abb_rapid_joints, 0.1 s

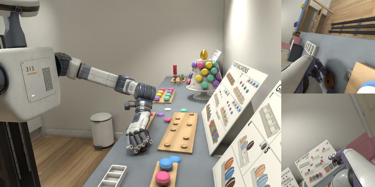R joints -7 47 76 128 -87 85 -111, 350 -447 346, 62 73 -31, 77 -63 7, 96, tips 15 -12 123, 21 106 124, 4 106 125, -13 107 122, -28 104 102. L joints 63 24 -72 89 88 -59 -67, 544 -38 -2, 34 -16 -93, 41 91 -1, 20, tips 16 -22 106, 17 -70 107, 7 -44 73, -10 -40 65, -21 -39 59. Torso joints 597. Base. Camera 725 -673 377, -26 94 -24, 97 25 -7
T_ROB_R: MoveAbsJ [-7.1,47.5,76.4,128.5,-87.2,85.3,-111.0], vmax, fine, tool0;
T_ROB_R: g_MoveTo 96.0;
T_ROB_R: Set_thumb [14.9,-12.0,123.1];
T_ROB_R: Set_index [21.1,105.6,124.2];
T_ROB_R: Set_middle [3.9,106.3,125.3];
T_ROB_R: Set_ring [-12.6,106.7,121.6];
T_ROB_R: Set_little [-28.1,104.4,102.2];
T_ROB_L: MoveAbsJ [63.2,24.4,-71.6,89.1,87.5,-58.8,-67.1], vmax, fine, tool0;
T_ROB_L: g_MoveTo 19.7;
T_ROB_L: Set_thumb [16.3,-21.9,106.2];
T_ROB_L: Set_index [17.0,-69.5,106.9];
T_ROB_L: Set_middle [6.6,-43.8,73.4];
T_ROB_L: Set_ring [-10.1,-40.1,64.9];
T_ROB_L: Set_little [-21.2,-39.3,58.5];
Set_torso [597.3];
Set_base [0.0,0.0,0.0];

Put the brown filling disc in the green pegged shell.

T_ROB_L: MoveAbsJ [63.9,24.8,-71.5,90.3,87.1,-59.3,-65.8], vmax, fine, tool0;
T_ROB_L: g_MoveTo 3.9;
T_ROB_L: Set_thumb [16.4,-25.5,105.4];
T_ROB_L: Set_index [17.0,-65.6,106.1];
T_ROB_L: Set_middle [6.6,-43.7,71.0];
T_ROB_L: Set_ring [-10.1,-40.1,61.9];
T_ROB_L: Set_little [-20.6,-39.3,56.2];
